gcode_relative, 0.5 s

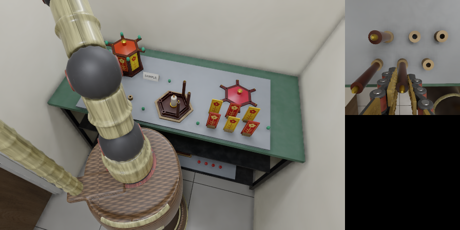R 509 119 137, 0 -1 -100, -39 -92 1, 16. Base. Camera -259 -82 1039, 52 -11 -84, -19 -98 2

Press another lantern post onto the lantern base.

G91 G1 X0.4 Y-11.6 Z32.8 A0.0 B0.0 C0.0 S0.0
